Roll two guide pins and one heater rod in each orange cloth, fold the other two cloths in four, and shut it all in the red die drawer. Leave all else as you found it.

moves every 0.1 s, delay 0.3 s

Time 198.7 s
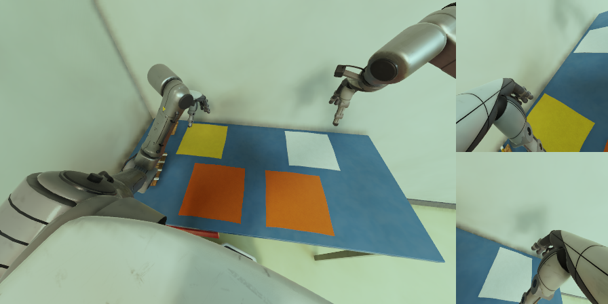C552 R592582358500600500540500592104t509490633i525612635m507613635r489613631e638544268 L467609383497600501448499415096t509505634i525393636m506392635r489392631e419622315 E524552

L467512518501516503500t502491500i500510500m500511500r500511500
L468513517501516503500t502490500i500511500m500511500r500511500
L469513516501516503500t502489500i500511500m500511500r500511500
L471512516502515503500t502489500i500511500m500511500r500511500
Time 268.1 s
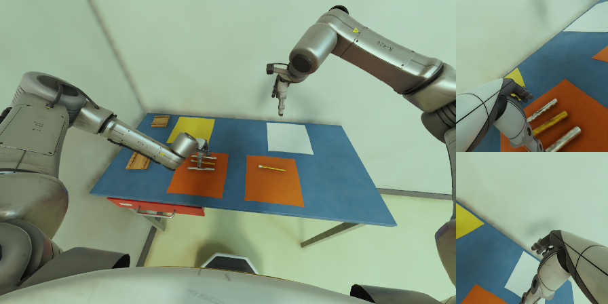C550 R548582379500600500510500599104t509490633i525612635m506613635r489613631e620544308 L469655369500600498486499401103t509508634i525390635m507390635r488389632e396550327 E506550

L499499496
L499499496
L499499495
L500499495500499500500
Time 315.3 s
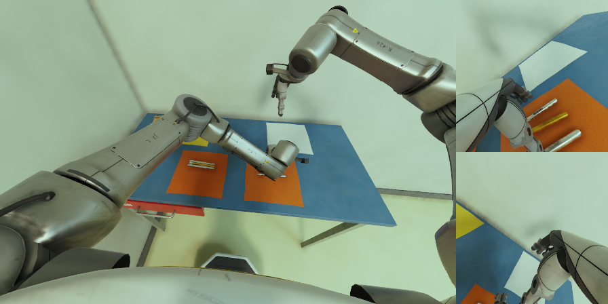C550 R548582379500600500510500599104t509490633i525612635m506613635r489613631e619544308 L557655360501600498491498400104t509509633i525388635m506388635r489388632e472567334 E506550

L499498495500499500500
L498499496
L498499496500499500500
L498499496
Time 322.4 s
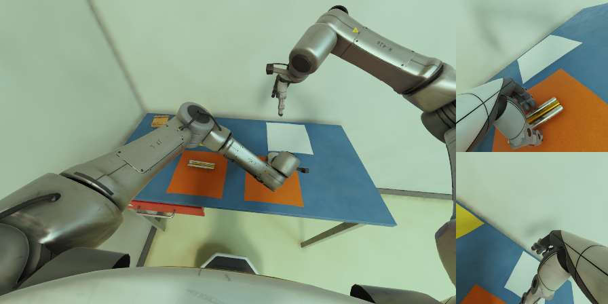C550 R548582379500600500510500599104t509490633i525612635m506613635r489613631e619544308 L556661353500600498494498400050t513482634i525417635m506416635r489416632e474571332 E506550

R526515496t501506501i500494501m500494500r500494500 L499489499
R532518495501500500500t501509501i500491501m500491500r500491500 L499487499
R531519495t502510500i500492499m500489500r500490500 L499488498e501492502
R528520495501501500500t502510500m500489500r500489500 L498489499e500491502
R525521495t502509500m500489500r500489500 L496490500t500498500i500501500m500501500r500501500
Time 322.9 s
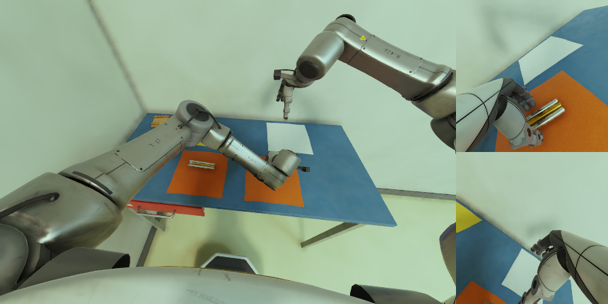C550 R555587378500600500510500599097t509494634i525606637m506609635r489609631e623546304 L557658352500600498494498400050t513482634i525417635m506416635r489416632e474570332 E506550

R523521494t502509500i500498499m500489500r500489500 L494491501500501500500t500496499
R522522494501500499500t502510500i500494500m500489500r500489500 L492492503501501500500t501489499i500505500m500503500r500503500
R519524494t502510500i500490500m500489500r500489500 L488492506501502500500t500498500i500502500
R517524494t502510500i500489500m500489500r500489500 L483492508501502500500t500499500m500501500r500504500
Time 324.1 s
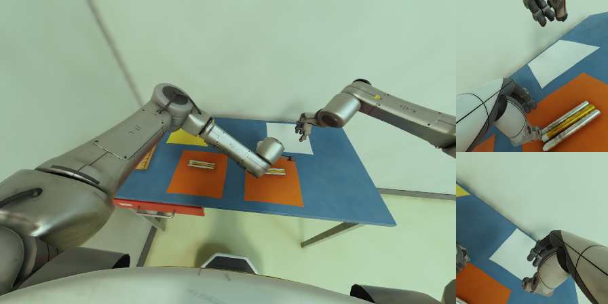C550 R581620372500600502511498599029t515528634i525575635m506573635r489573631e640559284 L543650361501600501489501401034t515473634i525423636m506422636r489423632e460561338 E506550

R505532493t500501500i500499500m500499500 L486502509t500503500i501500500m500502500
R503530494t500505499i500496499m500498499 L487503509t500499500i500501500e492499501
R502528496t499493502i500502501m500502501 L487503509t499505501i500498501m500501500
R500526497t499496501 L487504508t500501501i500500501r500502500
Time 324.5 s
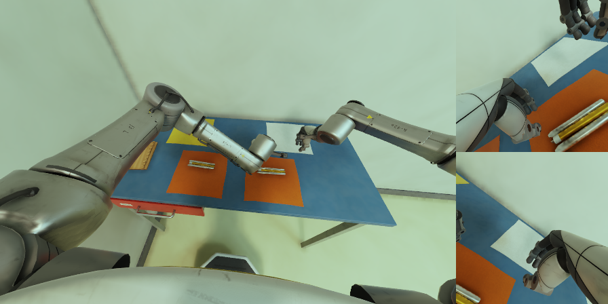C550 R585635368500600503511497599017t516536632i525569634m506569635r489571631e642565280 L537651365501600501489501401023t516467633i525429635m506426635r489425631e454561339 E506550

R499524498 L488505508t500499500i500501500
R499523499m500501500 L488506509t500492499i499505499m500503500r500502500
R499520499 L489507508t500499500i500502499m501500500
R498518499 L491508507t500495499i500504499m500501500
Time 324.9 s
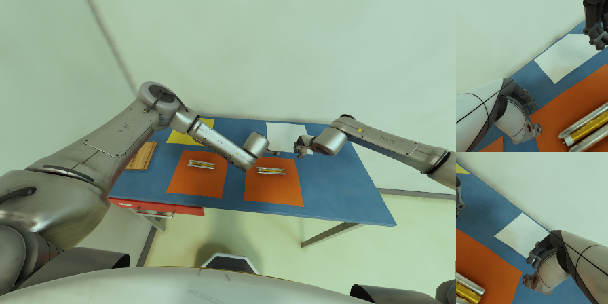C550 R586647367500600503511497599022t515532634i525570635m506570635r489571631e641571279 L532653369501600501489501401027t515470634i525428636m506427635r489427631e450561339 E506550

R499511499 L494505504t499504500i500498500
Lm500501500
Lt499504501
hold
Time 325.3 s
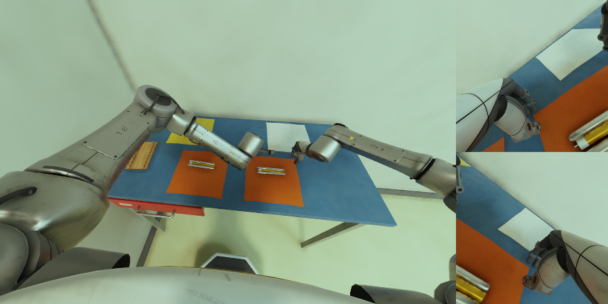C550 R586656367500600502511498599023t515531634i525570635m506571635r489571631e639576279 L528656373500600501490501401019t516466634i525432635m506428635r489428631e447563339 E506550

hold
R499499499
R498498499
R498498498
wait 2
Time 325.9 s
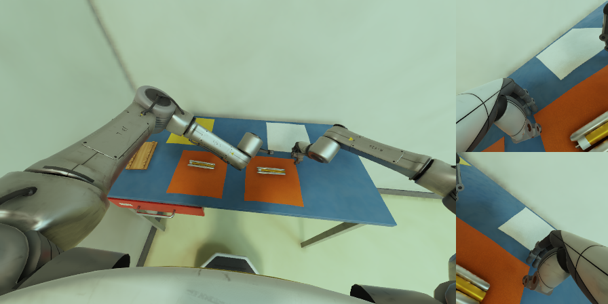C550 R586656367500600503512497599023t515531634i525570635m506571635r489571631e639577279 L528656373501600501490501401024t515470634i524429635m507429635r489428631e446563339 E506550

hold
R497504500 L500504499
R495509500 L502509499
R496510500 L502510498
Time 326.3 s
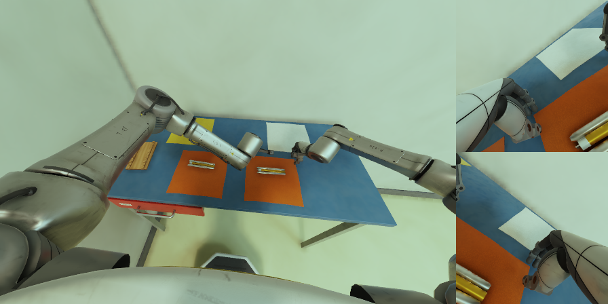C550 R586656367500600503512497599024t515531634i525570635m506571635r489571631e639577279 L528656373501600501490501401024t515470634i524429635m507429635r489428631e446563339 E506550

R498507500 L501508499e507504499
R498505499 L499506498e504503499
R498504498 L499504499
L499502499
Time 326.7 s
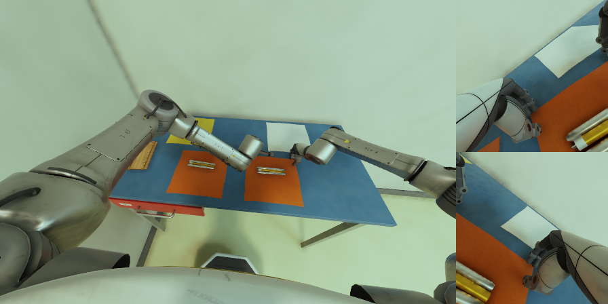C550 R585660367500600503511497599024t515531634i525570635m506571635r489571631e638579279 L529660373501600501489501401024t515470634i524429635m507429635r489428631e448566338 E506550

R499501499 L498501499
hold
hold
hold
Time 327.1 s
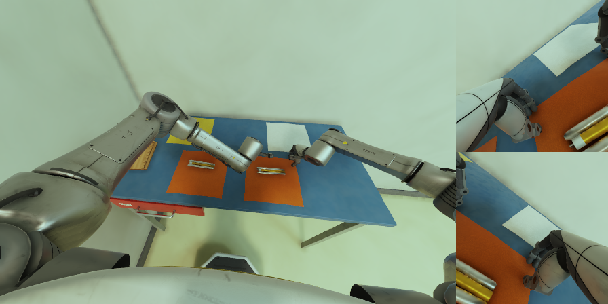C550 R585661367500600503512497599023t515531634i525570635m506571635r489571631e637580280 L529662373501600501489501401024t515469634i524429635m507429635r489428631e449567338 E506550

Rt500501500i500499500r500497500 L499500499t500499500i500501500m500501500r499501500
R499501498t501508498i500496499m500498499r500494500 Lt500494499r499505500
Rt500502500i500498500m500498500r500498500 L499500498t500498500i500499500r500502500
R499500498t500508498i500496499m500498499r500497500 L499500498t500498500i500502500m500503500r500503500
R499500498t501517494i499490497m500495498r500498500 L499500498t500495499m500502500r500503500
R499500498t503529488i498483494m500491497r500497500 L499500498t501487496i500507498m500504499r500503500
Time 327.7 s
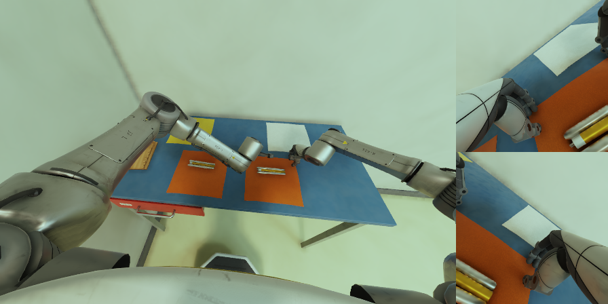C550 R585661368500600503511497599021t516532634i525569635m506570635r489569631e637580280 L529662373501600501490501401022t516468634i524430635m507430635r488430631e449567338 E506550

R499499498t502526488i498485494 Lt500500501i501500500m500502500r500501500
R499498498t500514494i499491497r500498500 L499499498t500502501i500502501m500503500r500501500
R499498497t497483506i501506502m500505503r500501500
Rt497487506i500505502m500505503r500499500 L498499497t500501501i500503501m500502501r500502500
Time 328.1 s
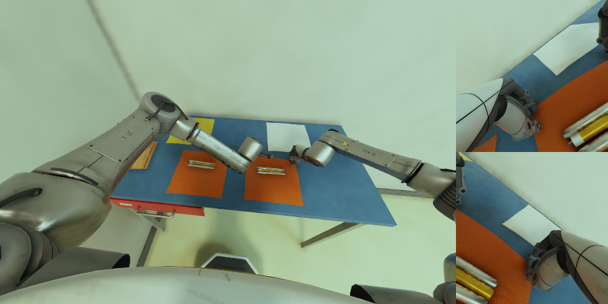C550 R585662367500600503512497599000t519549629i524560633m506565633r489565631e637581279 L529662372501600501490501401013t517462633i524432635m507432635r488434631e449567338 E506550

R499499498t498499502i500498500m500500502 Lt500494499i500503499m500502500r500503500
Rt499495502i500500501m500499501r500499500 L499500498t502480493i499510496m500506498r500504500
R499499498t500505499i500498500m500499500r500497500 Lt503470487i498516493m499509496r500505500
Rt501514495i499493498m500496499r500496500 Lt502478490i498512495
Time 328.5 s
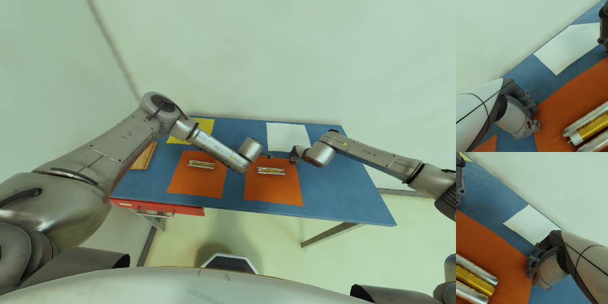C550 R585662366500600503512497599006t517542632i524563634m506564634r489565631e638580279 L529662372501600501490501401011t516462634i525434636m507435635r488435631e448567338 E506550

R499499498t503526488i498486494m500493496 L499498498t500489495i499508497m500503499
R498499498t503526487i498486493m500492496 Lt498512505i500496502m501496503r500498500
Rt501518491i498488495m500496498r500498500 L499499498t498511505i501500502m501497503r500499500
R499499498t498489504i501500501m500502503r500501500 L499499498
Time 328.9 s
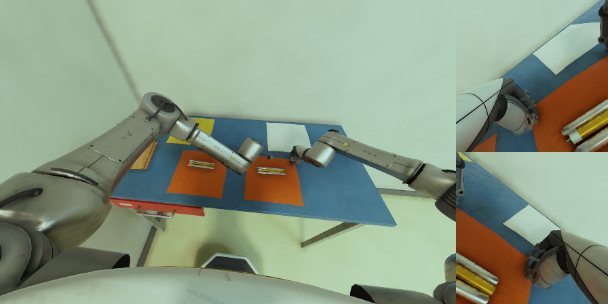C550 R585662366500600503512497599000t518546632i524561634m506562634r489562631e638580279 L529662371501600501490501401000t519448630i525439634m506443633r489440632e448568338 E506550

R499499498t498490505m500501503r500499500 L499499497t500499500i500501500m500501500r500502500
R499499498t499493504i500498501m500499502r500496500 Lt502483494i498507497m499506498r500505500
R499499498t500499502i500497501m500497501r500495500 L499500498t503471487i497514494m499509496
Rt500502501i500496500m500496500r500495500 Lt504470484i497517492m499510495
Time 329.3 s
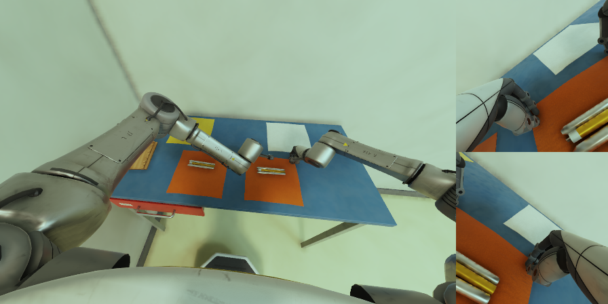C550 R585662366500600503512497599000t519552630i524562634m507558633r489559631e638580278 L529662371501600501490501401002t517457634i525439635m507440635r489439632e448568338 E506550

Rt500503501i500494500m500495500r500495500 Lt503474485m500507496
Rt501504500i500494499m500495500 Lt503475486r500501500
Ri500493499 Lt502476487
Rt501510496i498492497m500496498 Lt502477487m500503499
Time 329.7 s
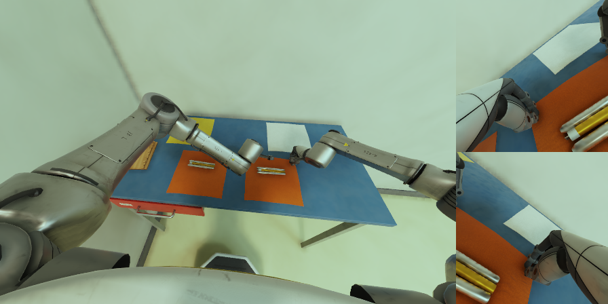C550 R585661365500600503512497599000t518546634i525559636m507556635r489555632e638580278 L529662370501600501490501401000t519448632i524440635m506446633r489444632e448568338 E506550

Rt503524490i496486494m499493496 Lt502476487
Rt505536482i494480490m499490494 Lt502476487
Rt505536481i494479490 Lt502476487
Rt504535482 Lt502476487i498519492
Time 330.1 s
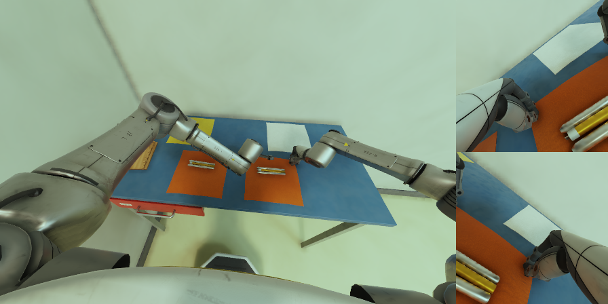C550 R585661365500600503512497599000t518546635i526556636m507553636r489552632e638580278 L529662370501600501490501401000t519447631i523439635m506448632r489445632e448568338 E506550

Rt504533482 Lt502476487m500504498
Rt504533483 Lt502476486r500501500
Rt504532483 Lt502476486
Rt504532483 Lt502476486i499520491
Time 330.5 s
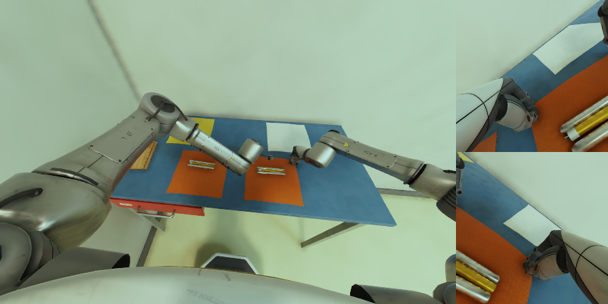C550 R585661365500600503512497599000t519551634i527556636m507551635r489552632e638580278 L529662370501600501490501401000t519447631i523438635m506448632r489445632e448568338 E506550

Rt504532483 Lt502476486
Rt504532483 Lt502476486
Rt504532483 Lt502476487i495519492
Rt504532483 Lt502477487i495518492
Rt504532483 Lt502477487
Rt504532483 Lt502476486i497520491
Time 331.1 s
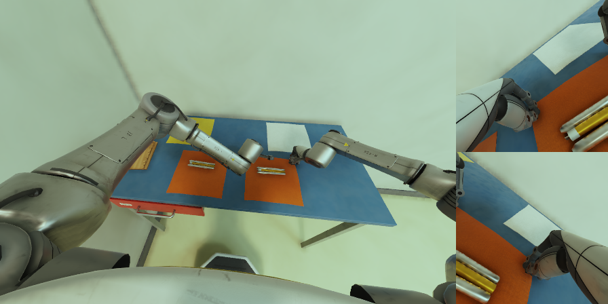C550 R585661365500600503512497599000t519551634i527556636m507551635r489552632e638580278 L529662370501600501490501401000t519446631i527439635m507449632r489446632e448568338 E506550

Rt504532483 Lt502477487i495519492
Rt504532483 Lt502477487
Rt504532483 Lt502477487i497520491
Rt504532483 Lt502477487
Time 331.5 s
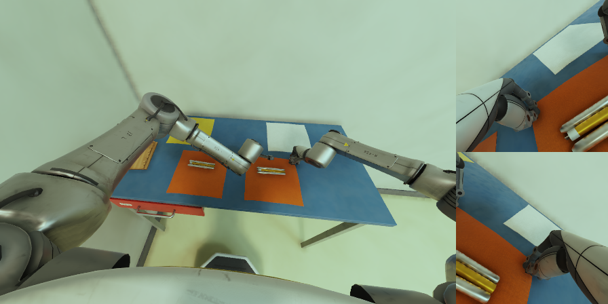C550 R585661365500600503512497599000t519552634i527556636m507551635r489552632e638580278 L529662370501600501490501401000t519445631i526439635m507449632r489446632e448568338 E506550

Rt504532483 Lt502477487
Rt504532483 Lt502477487i498521491
Rt504532483 Lt502477487
Rt504532483 Lt502477487
Rt504532483 Lt502477487
Rt504532483 Lt502477487
Rt504532483 Lt502477487
Rt504532483 Lt502476487
Rt504532483 Lt502476487
Rt504532483 Lt502476487
Rt504532483 Lt502476486
Rt504532483 Lt502476486
Rt504532483 Lt502476486
Rt504532483 Lt502476486
Rt504532483 Lt502477486
Rt504532483 Lt502477486
Rt504532483 Lt502477486
Rt504532483 Lt502477487
Rt504532483 Lt502477487
Rt504532483 Lt502477487
Rt504532483 Lt502477487
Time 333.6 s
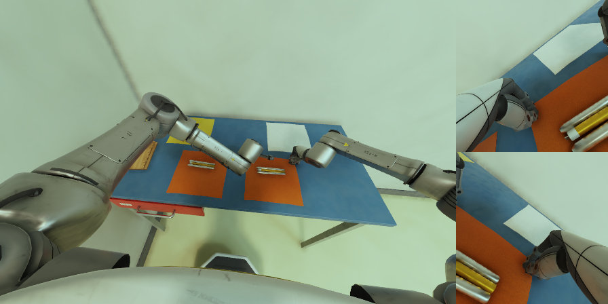C550 R585661365500600503512497599000t519552634i527556636m507551635r489552632e638580278 L529662370501600501490501401000t519446631i522437636m507449632r489446632e448568338 E506550

Rt504532483 Lt502477487
Rt504532483 Lt502477487
Rt504532483 Lt502477487
Rt504532483 Lt502477487
Rt504532483 Lt502477487
Rt504532483 Lt502477487
Rt504532483 Lt502477487
Rt504532483 Lt502477487
Rt504532483 Lt502477487
Rt504532483 Lt502477487
Rt504532483 Lt502477487
Rt504532483 Lt502477487
Rt504532483 Lt502477487
Rt504532483 Lt502477487
Rt504532483 L498499499t502477487
R498498498t504532483 L498496499t502477487
R498497498t504532483 L499494500t502478487
R499495498t504532483 L499494500t500488494i500516494m499500500r500498500
R499494498t504532483 L499495499t498504501i501508498m500494502r500495500
R499495498t504532483 Lt497516503i502499500m500488503r500491500
R499495499t504532483 L499498499t498514503i501501500m501492503r500495500
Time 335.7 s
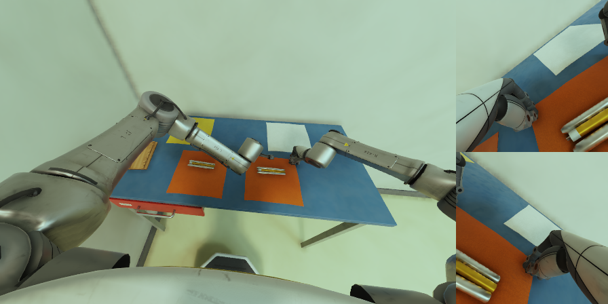C550 R585661365500600503512497599000t519552634i528557636m507551635r489552632e638580278 L529660370501600501489501401000t519446631i522437636m507449632r489446632e448567338 E506550

R499495499t499494501i497498499m499503501r500504500 L499498500t498514502i501496500m500491502r500494500
R498495499t499493500i498499499m499504501 Lt499505501i501498500m500497501r500498500
R498496498 L499498500t499506500i500495500m500495500r500495500
R499496498 L499498501t500502500i500499500m500498500r500498500
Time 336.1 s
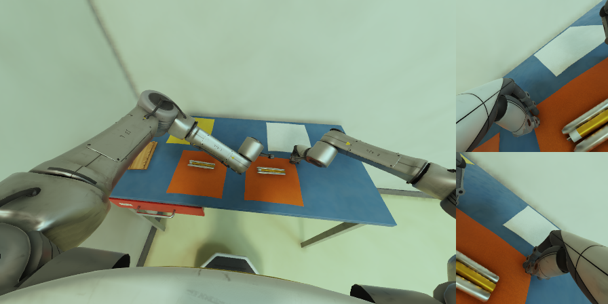C550 R585659365500600503512497599000t519551634i527557636m507552635r489552632e639579278 L529659371501600501489501401006t517460634i525438636m507439635r489438631e448566338 E506550

Rt501503499i499496499m500501500 Lt499504500i500496500m500495500r500495500
L499499501t500501500i500499500m500498500r500498500
L499499501t499504500i500495500m500495500r500495500
Rm500499500 L499499501t499507500i500493500m500493500r500493500
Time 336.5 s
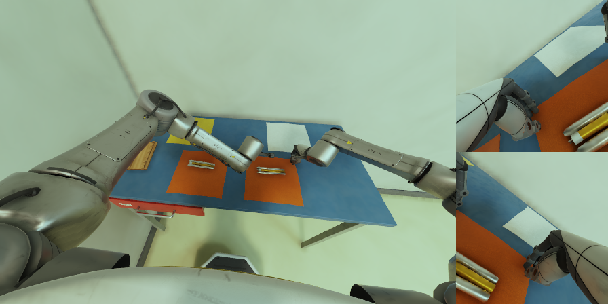C550 R585658364500600503512497599000t518545634i526556636m506555635r489555632e639578278 L529659371501600501490501401014t516465634i525434636m506435635r488434631e448566338 E506550

Lt499508500i500492500m500492500r500492500
hold
hold
Rm500499499
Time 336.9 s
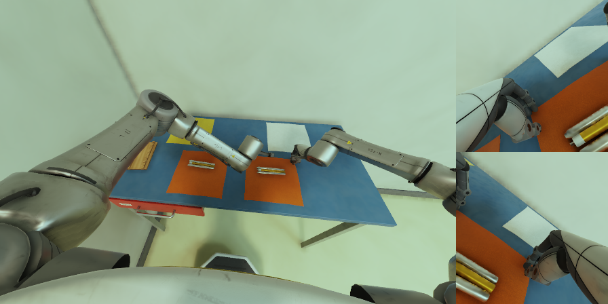C550 R585658364500600503512497599000t518546634i526556636m506555635r489555632e639578278 L529659372501600501490501401028t515471634i525427636m506427635r488426631e448566338 E506550

Rt500502499i500498499m500500499r500501500 Lt500502500i500499500m500499500r500499500
Rt499493500i501507501m500509501r500509501 Lt499505500i500495500m500495500r500495500
R498499498t496478500i502520501m500519501r500521501 L499499498t499508500i500492500m500492500r500492500
Rt495472500i500526500m500522500r500525500
Ri499522499m500518499r500518499 L499499498
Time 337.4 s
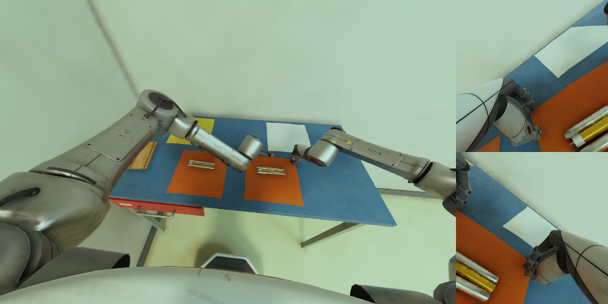C550 R585658364500600503512497599000t518546634i526556636m506555635r489556632e639578278 L529659372501600501490501401034t514475634i525424636m507424635r488423632e448566338 E506550

Ri498512499m500513500r500511499 L500499498
R498500498 L500499497
Rt500499500i499500499m500504500
L499500498
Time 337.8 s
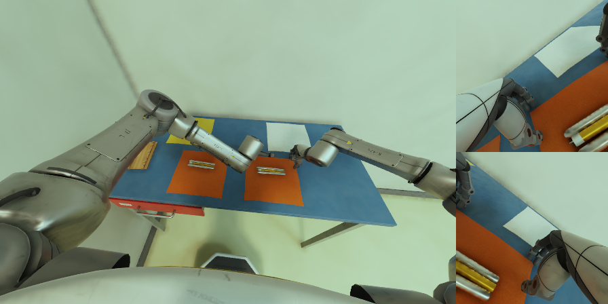C550 R584658364500600503512497599045t513519634i526582636m506578635r489581632e639578278 L529659372501600501490501401049t513482634i525417636m507416635r488416632e448566338 E506550

L499500498
L499499497
R498499498
L499499498
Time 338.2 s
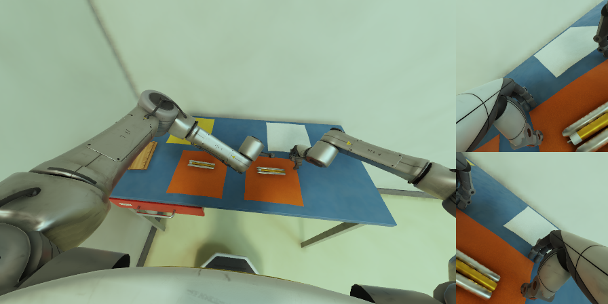C550 R584658364500600503512497599050t513517634i525583635m506584635r489584632e639578278 L530659371501600501490501401049t513482634i525416636m507416635r488416632e448566338 E506550

hold
R499499499 L499499497e502499500
Le502499500
R498500498e498505500 L499499498
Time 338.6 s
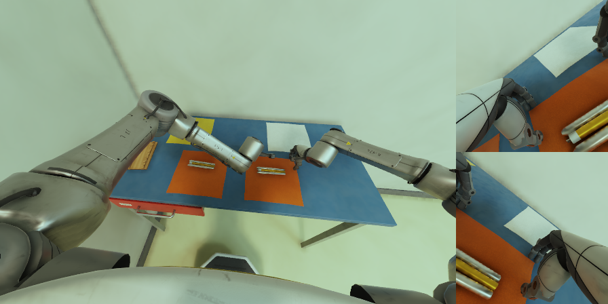C550 R584658363500600503512497599050t513517634i525583635m506584635r489584632e639578278 L530659370501600501490501401049t513482634i525416636m507416635r488416632e448566338 E506550

L499500498
hold
L499499498
hold
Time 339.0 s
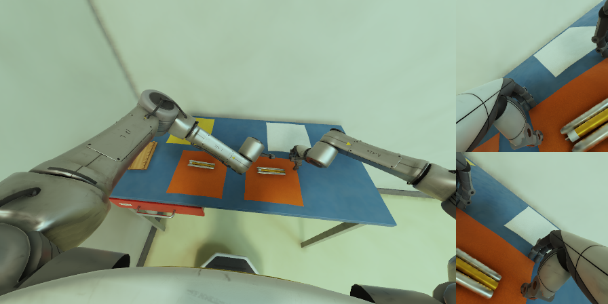C550 R584658363500600503512497599050t513517634i525583635m506584635r489584632e639579277 L530659370501600501490501401049t513482634i525416636m507416635r488416632e448566338 E506550

hold
R499500499 L499501499
R499502499 L499502499
R499503499 L499503499
R499503499 L499503499
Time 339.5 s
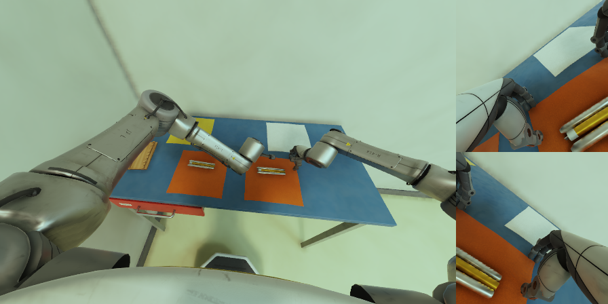C550 R584658363500600503512497599050t513517634i525583635m506584635r489584632e639579277 L530659370501600501490501401049t513482634i525416636m507416635r488416632e448566338 E506550

R499503499 L499503499
R499503498 L499502499
R499502498 L499502499
R499502499 L499502499
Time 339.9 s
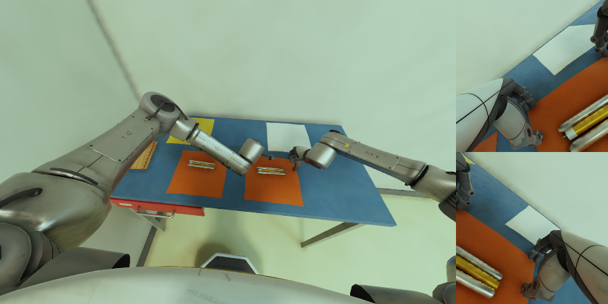C550 R584660363500600503512497599050t513517634i525583635m506584635r489584632e639580277 L530661369500600501490501401049t513482634i525416636m507416635r488416632e448567338 E506550

L499502499
hold
Rt500501500
hold
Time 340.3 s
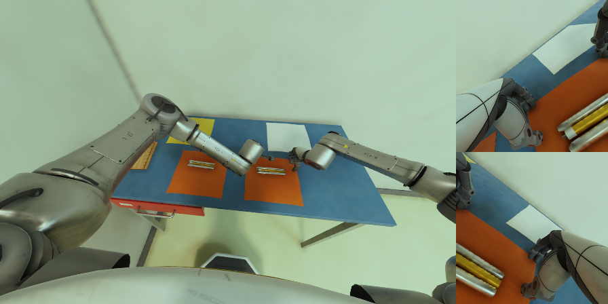C550 R584661363500600503511497599050t513517634i525583635m506584635r489584632e639581277 L530662370501600501490501401049t513482634i525416636m507416635r488416632e449568338 E506550

Rt500502500i500499500m500498500r500498500 Lt500499500i500502500m500502500r500502500
Rt500504500m500499500r500496500 Lt500494500i500503500r500505500
Rt501513499i499494500m500497500r500494500 Lt501488499i499507499m500503499r500506500
Rt500502500i500500501m500499500r500499500 Lt501483497i499509498m500504499
Rt500509499i500495500m500496500r500497500 Lt501483497i499509498m500505499r500504500
Rt499496501i501500500m500499500r500501500 Lt500489498i500506499m500505500r500504500
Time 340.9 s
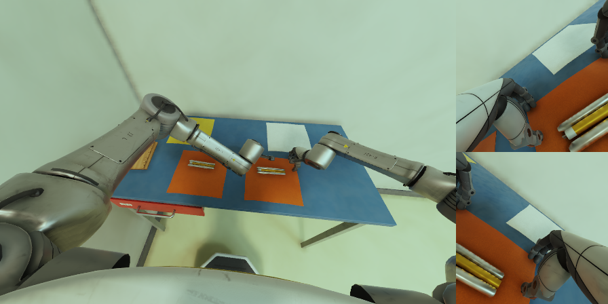C550 R584661364500600503511498599047t513519634i525583635m506583635r489582632e639581278 L530662370501600501490501401046t513481634i525418636m506418635r488419632e449568338 E506550

R499500499t499496501 Lt499498500i500502500r500504500
Rt499494501 Lt499503501i500500501r500504500
Ri500501500 Lt499504502m500501501r500504500
Rt500501500i499500500r500497500 Lt499504502r500502500
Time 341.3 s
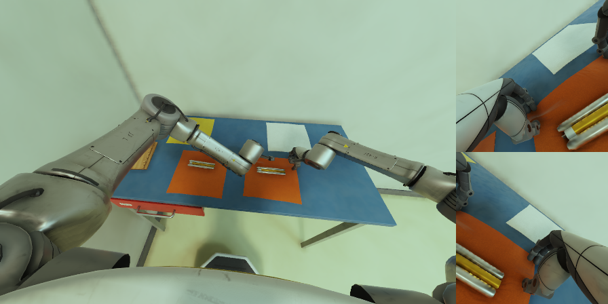C550 R584661363500600503511497599038t514525634i525579635m506580635r489580632e639581277 L530662370501600501490501401022t516464631i524428634m506424634r488424632e449569338 E506550

Rt501508499i499496500m500498500r500494500 Lt498506502i501497501m500499501r500498500
Rt500501500i499500500m501500500r500498500 Lt498510502i501495501m500497501r500494500
Rt500508499i500496500m500497500r500497500 Lt498511501i501494501m500497500r500493500
Rt499497500i500501500m500499500r500503500 Lt498511501m500497500
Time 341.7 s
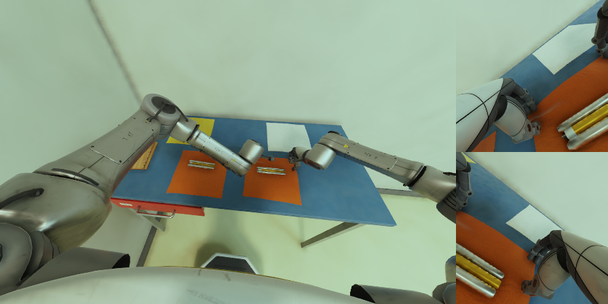C550 R584661364500600503511497599042t514522634i525580635m506580635r489579632e639581278 L530662370501600501490501401024t516466633i524428635m506425635r488428632e449569338 E506550

Rt499496500 Lt498510501i500498500
Rt499494501
Rt499495501 Lt499507501
Rt500499500r500497500 Lt500499500i500501500r500503500
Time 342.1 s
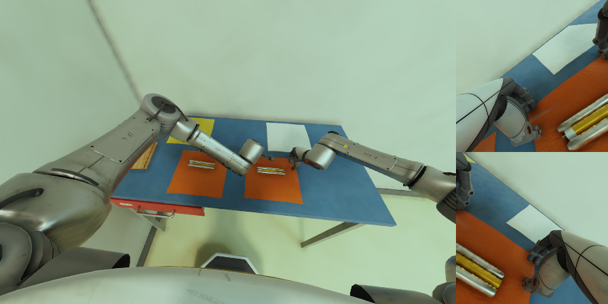C550 R584661364500600503511497599035t515526634i524577635m506578635r489577632e639581278 L530662370501600501490501401036t515474634i525422636m507422635r488421632e449568338 E506550

Rt501510498i500494499m500497499r500494500 Lt501492499i500504500m500502500r500506500
Rt500501500i500499500m500499500r500499500 Lt501484497i499508498m500504499
Rt500505500i500498500m500499500r500499500 Lt502478494i499511497m500506498
Rt500511498i500495499m500496499r500497500 Lt502476492i499514496m500508498r500503500
Rt500499501i500499501m500498501r500499500 Lt500486496i499508498m500505499r500503500
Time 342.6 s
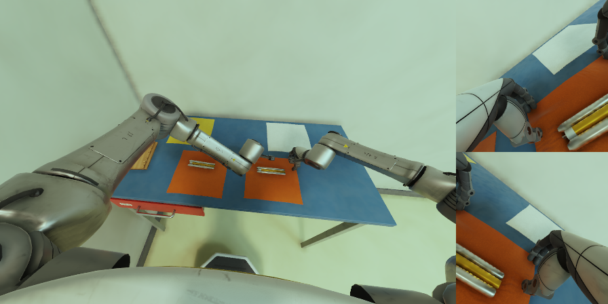C550 R584661364500600503511497599037t514524634i524578635m506578635r489576632e639581278 L530662370501600501490501401038t514476634i525423635m507421635r488423632e449568338 E506550

Rt500508498i500495499m500497499r500497500 Lt499499500i500502500r500504500
Rt499493502i500502501m500501501r500502500 Lt497507504i500498502m500500501r500504500
Rt499496501i500501500r500499500 Lt497508503r500502500
Rt500503500i500498500m500499500r500496500 Lt497510504i501495502m500498502r500499500
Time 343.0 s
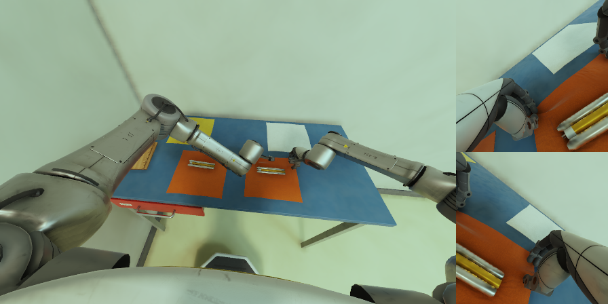C550 R584662363500600502512498599024t516533633i524573635m506574634r489574632e638581277 L530663370501600501490501401002t519452628i524436632m506430633r488428632e449569338 E506550

Rt501512497i500492498m500495499r500494500 Lt497512503i501493502m500497502r500495500
Rt501514496i499491498 Lt498512503i501492502
Rt499493502i500503501m500500501r500503500 Lt498512502i501493501m500497501
Rt497486503 Lt498510502
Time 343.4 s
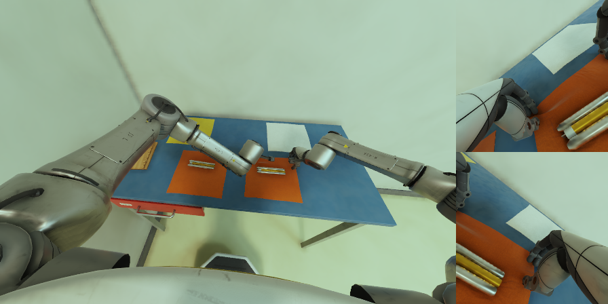C550 R584661363500600503512497599028t515530634i524573635m506575635r489573632e639581277 L530662370501600501490501401011t517460632i524435634m506430634r488431632e449569338 E506550

Rt497483504m500503501 Lt498509501i500497500
Rt498488501 Li500499500
Rt499491501 Li500501500
Lt499505501
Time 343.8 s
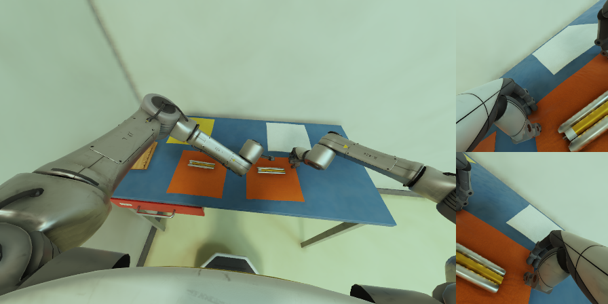C550 R584661364500600503512497599022t516533634i524571635m506572635r489572632e638581277 L530662370501600501490501401027t515470634i525426635m507427635r488427632e449568338 E506550

R499499499t499497500 L499499499
hold
Rt500501500 Lt500502500
Rt500502500 Lt500500499
